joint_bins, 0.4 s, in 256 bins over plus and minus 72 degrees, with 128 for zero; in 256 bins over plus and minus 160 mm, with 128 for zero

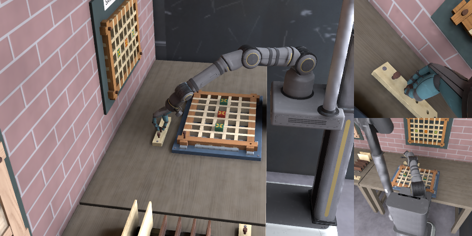R joints -23 71 8 47 -41 33 53, 657 259 22, 0 0 -100, 100 0 0, 8, tips 13 29 104, 18 50 105, 3 49 105. Torso joints 587. Base. Camera 281 1778 1072, 16 -83 -54, -98 -18 -2

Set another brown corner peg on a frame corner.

129 121 130 131 129 131 125 0 128 128 128 128 128 128 128 128 128 128 128 128 128
